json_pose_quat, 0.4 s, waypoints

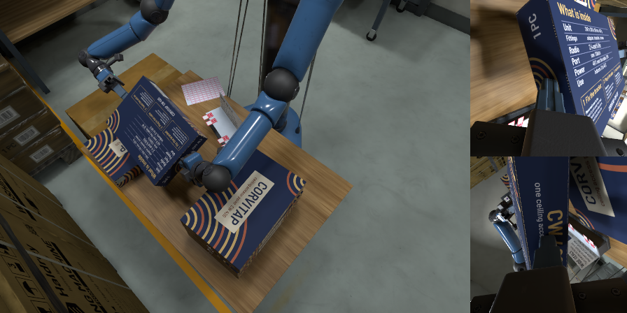R 495 -302 844, 12 95 -30, -41 -23 -88, 0. L 578 52 847, -14 -76 -63, -20 -60 77, 0. Base. Camera 850 471 1694, -40 -31 -86, -59 80 -1
{"right": {"position": [0.495, -0.302, 0.844], "rotation": [0.586, -0.780, 0.205, 0.077], "gripper": 0.000}, "left": {"position": [0.578, 0.052, 0.847], "rotation": [0.429, 0.895, -0.123, -0.018], "gripper": 0.000}, "base": [0.000, 0.000, 0.000]}

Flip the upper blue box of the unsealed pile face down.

{"right": {"position": [0.491, -0.333, 0.813], "rotation": [0.492, -0.859, 0.140, 0.002]}, "left": {"position": [0.571, 0.011, 0.814], "rotation": [0.408, 0.893, -0.167, 0.091]}}
